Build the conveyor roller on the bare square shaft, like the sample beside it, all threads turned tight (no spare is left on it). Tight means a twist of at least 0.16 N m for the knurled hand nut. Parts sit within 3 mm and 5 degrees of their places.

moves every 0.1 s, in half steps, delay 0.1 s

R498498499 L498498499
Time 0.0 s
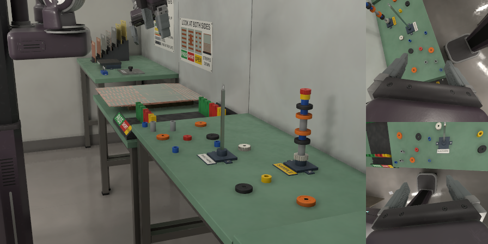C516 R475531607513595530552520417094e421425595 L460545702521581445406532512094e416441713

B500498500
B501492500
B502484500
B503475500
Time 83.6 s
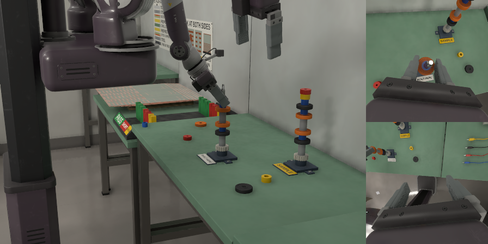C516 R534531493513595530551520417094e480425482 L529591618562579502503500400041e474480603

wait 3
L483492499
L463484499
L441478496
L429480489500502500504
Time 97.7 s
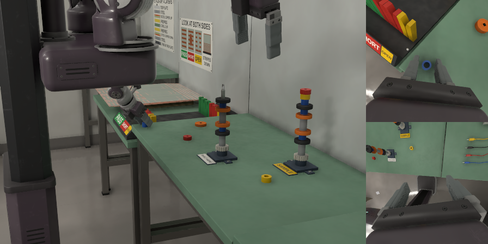C516 R534530494513595530551520417094e481425482 L455635714543575550576500435041e430539640

L500496500500500500460
hold
L499498497
hold
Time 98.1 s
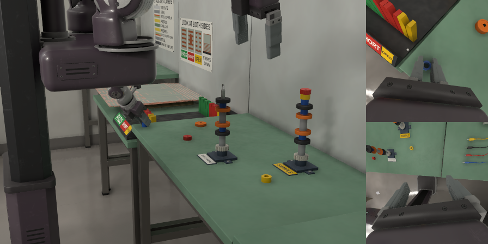C516 R534530494513595530551520416094e480425482 L455635714543575550576500435022e430538640

hold
L501500498
hold
hold
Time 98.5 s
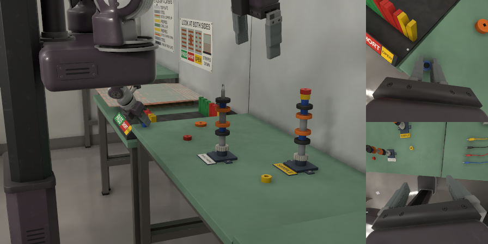C516 R534530493513595530551520416094e481425482 L455635714543575550576500435022e430539640

L501480498
L502458494
L513436480500504500500
L526424459500510500500
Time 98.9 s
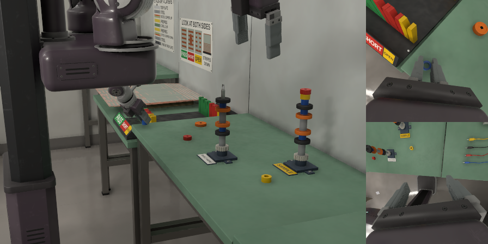C516 R534530494513595530551519416094e481425482 L455630713543575550576500435022e431528642

L541428439500514500500
L555442424498518499500
L561450415498520499500
L563450414498522499500
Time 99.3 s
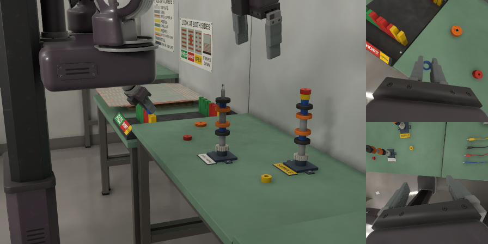C516 R534531493513595530551519416094e481425482 L464616700547575546569501428022e436510638

L563450416499522497500
L561450415501520498500
L559450414500520500500
L560450413498522499500
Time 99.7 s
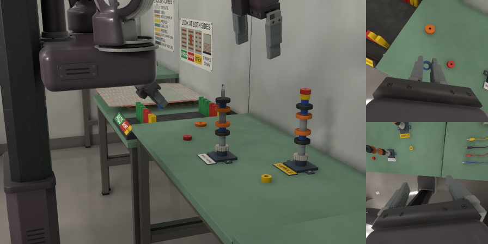C516 R534531494513595530551519416094e480425482 L477606682553575539558501419022e442496631

L562452413499522497500
Re500502500 L561450415499520497500e533446469
L559450414498520499500
L559450414498520499500
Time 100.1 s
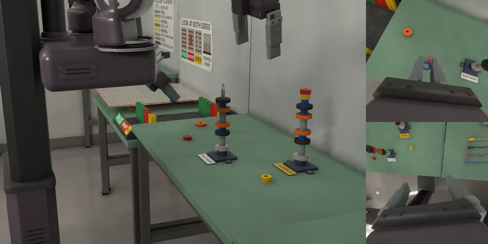C516 R534531493512595530551520416094e480425482 L490595664558575531546500411022e449484624

L562450413501522498500
L559450414501522498500
L559450414498520499500
L559450414498520499500
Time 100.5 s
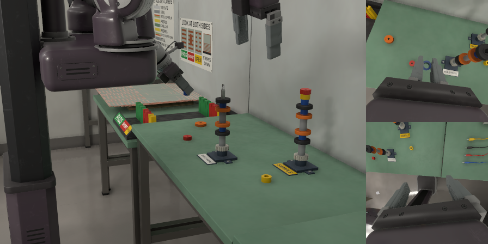C516 R534531493513595530551519416094e480425482 L502585646562575522533501405022e456474613

L559448414499520497500
L556450415499520497500
L555452419498520499500
L550454426498518499500
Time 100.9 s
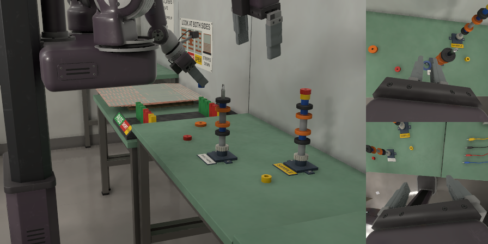C516 R534531493513595530551520416094e480425482 L515574628564575513519501402022e461465601

L539464441498514499500
L526474459499510497500
L511486479
hold
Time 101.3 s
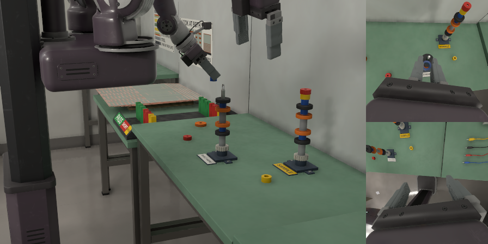C516 R534531493513595530551520417094e480425482 L522568618565575508511500401022e462461596

L500498500500502500500
hold
hold
L514500502
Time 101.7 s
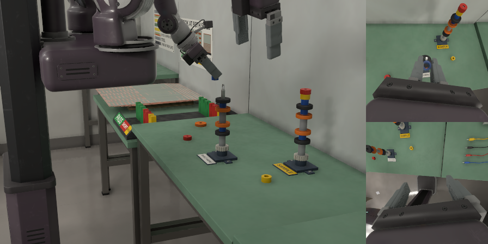C516 R534531493513595530551520417094e480425482 L522567617566575507510500400022e462460596

L532504503
L533508504
L525514502
L513520501
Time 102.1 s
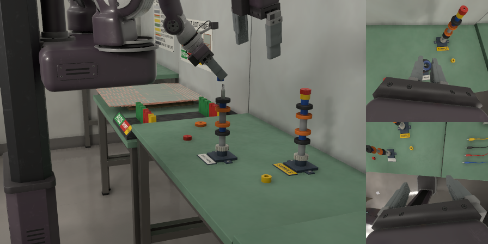C516 R534531493513595530551520417094e480425482 L528569618566575507510500400022e467463597

L501524498
L496528498
L498534499
L498536499
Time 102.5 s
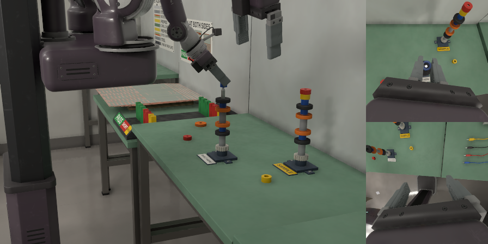C516 R534531493513595530551520417094e480425482 L529575618566575507510500400022e469469598

L500534500
L499526502
L500516500
L500508500
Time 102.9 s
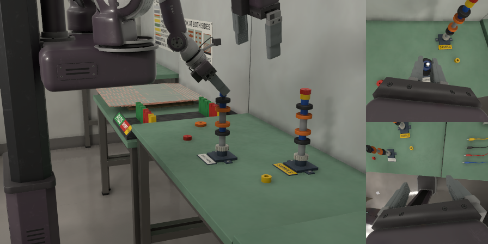C516 R534531493513595530551520417094e480425482 L529582618566575507510500400022e470474599

L500502500500500500519
hold
hold
hold
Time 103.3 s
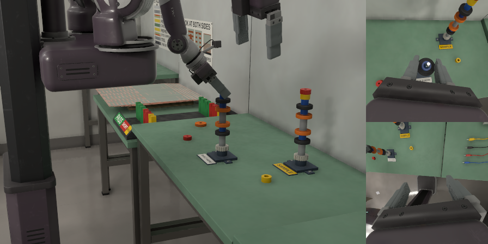C516 R534531493513595530551520417094e480425482 L529583618566575507510500400041e471475599

hold
hold
L482492497
L463486495
L442478492
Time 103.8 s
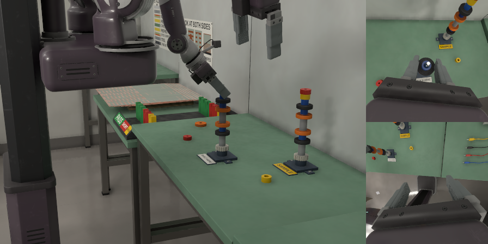C516 R534531493512595530551520417094e480425482 L528583618566575507510500400041e470474599

L434478487500502500504
L465490461500510500500
Re500502500 L509506434499516502503e519500482
L542524424499520502500
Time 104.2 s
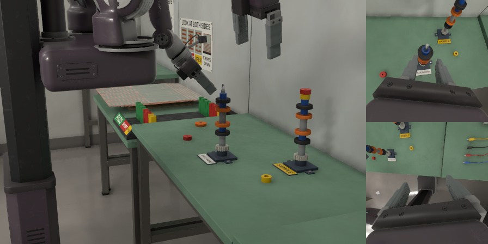C516 R534530493513595530551520417094e480425482 L518579611566575504505501400047e465469597

L557540429499520502500
L561550435499520502500
L558554436500518500500
L554558436498518499500
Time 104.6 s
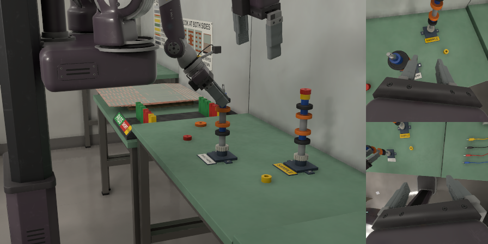C516 R535531493513595530551520416094e480425482 L530589596565576494491500400047e476479591

L551560437498518499500
L552562440500518500500
L552564440500516500500
L550564441500516500500
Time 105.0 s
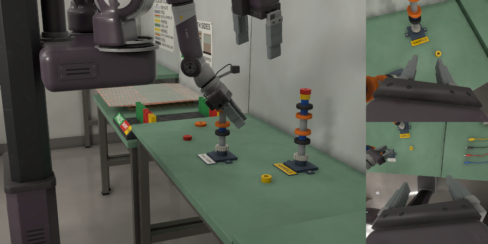C516 R534531493513595530551520416094e480425482 L542602583563576486478500403047e486494585

L550564441500516500500
L548560445500516500500
L541554450500514500500
L532540462500510500500
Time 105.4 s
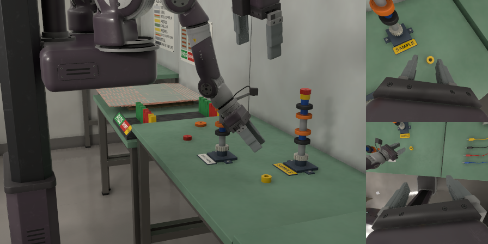C516 R535531493513595530551520416094e480425482 L553616571560577478466500406047e493509579

L520526474500508500500
L509510489
L501502498
hold
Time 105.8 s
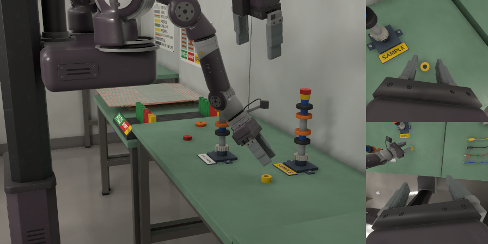C516 R534531493513595530551520417094e480425482 L557622566559577476462500408047e495513578

hold
L498514499
L498534499
L498546499
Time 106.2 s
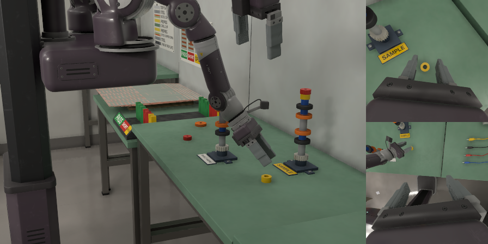C516 R534531493513595530551520417094e480425482 L557624566559577476462500408047e495517578

L497550501
L497542501
L497526501
L497512501
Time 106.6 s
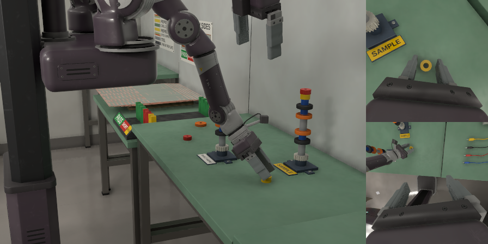C516 R535531493513595530551520417094e480425482 L557634566559577476462500408047e494527578

hold
hold
L498498499500500500460
L498498499500500500460
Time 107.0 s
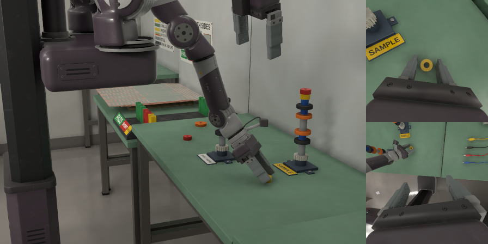C516 R534531493513595530551520417094e480425482 L557635566559577476462500407046e494527578

L498498499500500500468
hold
hold
hold
L497480501
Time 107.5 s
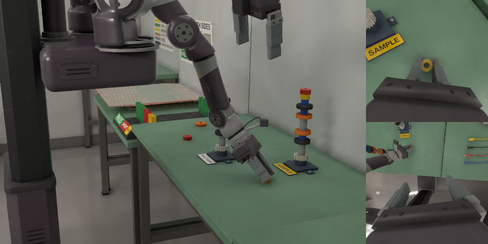C516 R534531493512595530551520417094e480425482 L557635566559577476462500407028e494527577

L495458502
L487432510
L475416518500498500500
L460412531500496500500
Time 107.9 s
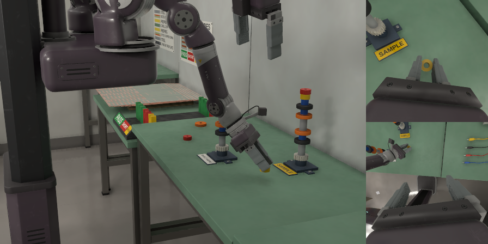C516 R535531493512595530551520417094e480425482 L555624567559577476462500407028e494519578

L448418541500496500500
L442420544500496500500
L439420545500494500500
L439422545499494502500
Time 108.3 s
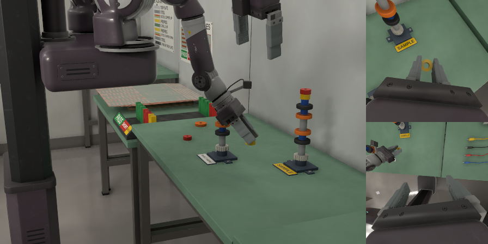C516 R534531493512595530551520417094e480425482 L543604577561577479467501406028e486494584

L439422545499494502500
L439420545500494500500
L441420546500494500500
L443422552500494500500
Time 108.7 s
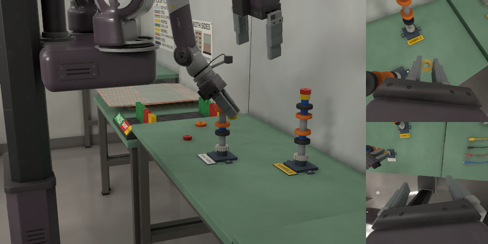C516 R534531493512595530551520417094e480425482 L530587587562577482471501404028e475476590

L446424559500492500500
L456430570499490502500
L465438581499488502500
L482452588500484500500
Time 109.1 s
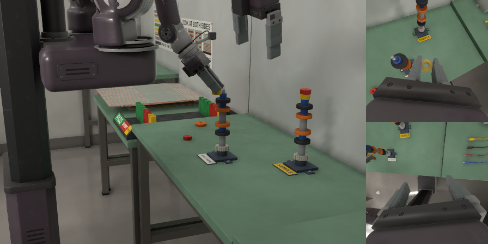C516 R534531493512595530551520417094e480425482 L520572602563577486478500402028e465462596

L498466591500482500500
L508482573499486502500
L511492550502490501500
L507496525
